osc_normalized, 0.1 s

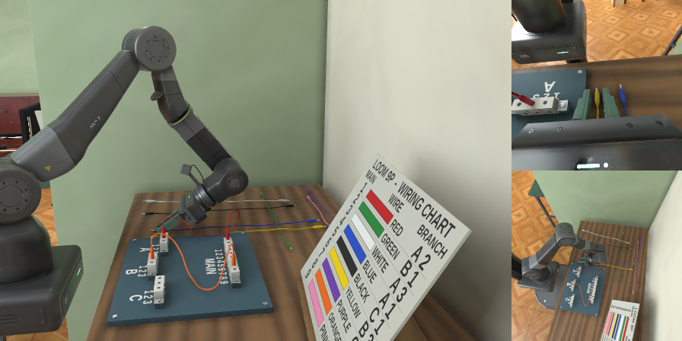R 365 162 27, -82 0 -57, 0 100 0, 19. Base. Camera 428 -1018 479, 15 96 -25, 99 -16 -1

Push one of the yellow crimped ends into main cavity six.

[-0.001, -0.001, -0.015, 0.000, 0.000, 0.000, 0.66, 0.000, 0.000, 0.000]
